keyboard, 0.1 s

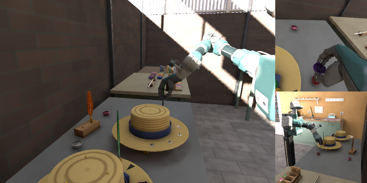R 142 281 877, -24 96 -15, -52 0 85, 26, tips 15 26 123, 24 67 125, 6 67 125, -10 43 56, -22 42 51. Base. Camera 433, 0 28 96, 100 0 0

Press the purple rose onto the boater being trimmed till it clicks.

> d8 s22 x15
